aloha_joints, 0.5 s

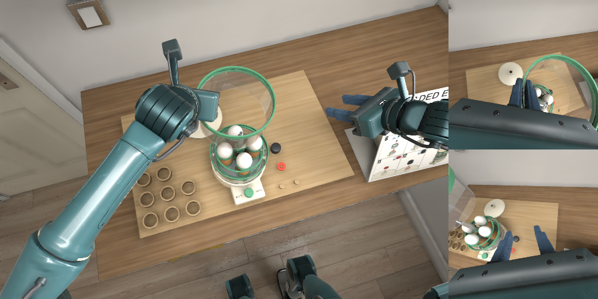R joints 114 62 -98 119 -102 60 42, 517 -198 1158, 67 26 -69, 37 -93 0, 44. L joints 121 35 -102 87 -84 62 29, 600 112 1218, 58 -27 -77, -44 -90 -1, 7. Torso joints 423. Base. Camera 293 134 1682, 35 -8 -93, -28 -96 -2
[2.109, 0.608, -1.779, 1.524, -1.468, 1.079, 0.501, 0.07, 1.996, 1.076, -1.708, 2.071, -1.785, 1.044, 0.733, 0.40, 0.423, 0.000, 0.000, 0.000]

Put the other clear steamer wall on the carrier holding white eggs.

[1.878, 0.677, -1.767, 1.621, -1.485, 0.872, 0.218, 0.00, 1.996, 1.077, -1.708, 2.072, -1.785, 1.044, 0.734, 0.40, 0.423, 0.000, 0.000, 0.000]
